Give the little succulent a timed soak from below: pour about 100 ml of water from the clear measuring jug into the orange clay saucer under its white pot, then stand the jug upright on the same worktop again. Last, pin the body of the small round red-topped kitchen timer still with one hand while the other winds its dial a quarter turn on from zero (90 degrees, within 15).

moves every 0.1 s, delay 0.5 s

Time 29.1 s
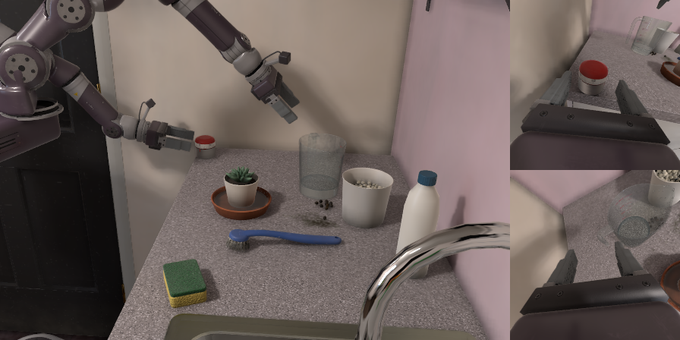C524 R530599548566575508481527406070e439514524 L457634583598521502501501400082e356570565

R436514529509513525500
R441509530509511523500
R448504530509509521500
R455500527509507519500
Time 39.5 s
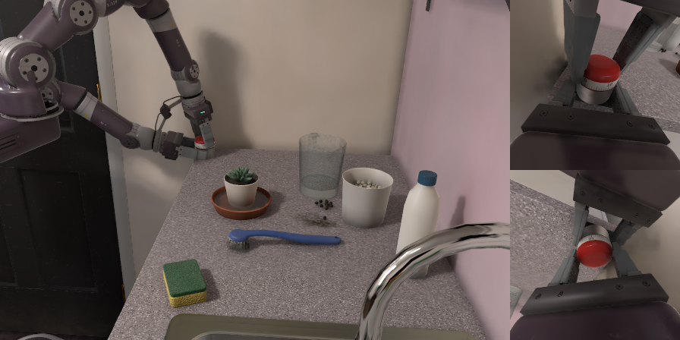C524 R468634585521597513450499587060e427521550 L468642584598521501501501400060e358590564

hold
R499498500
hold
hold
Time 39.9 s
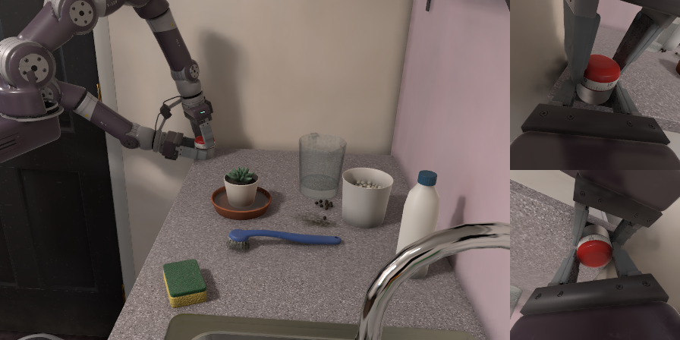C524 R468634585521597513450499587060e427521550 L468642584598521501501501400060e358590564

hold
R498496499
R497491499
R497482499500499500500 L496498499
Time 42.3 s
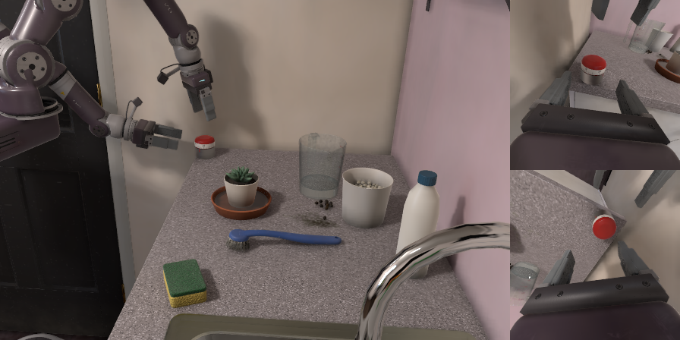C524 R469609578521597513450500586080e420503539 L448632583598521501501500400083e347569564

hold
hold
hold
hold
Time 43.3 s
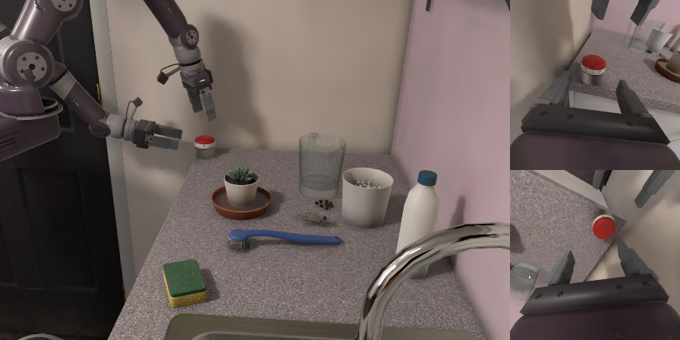C524 R469609578521597513450500586080e420503539 L448632583598521501501500400083e347569564

done
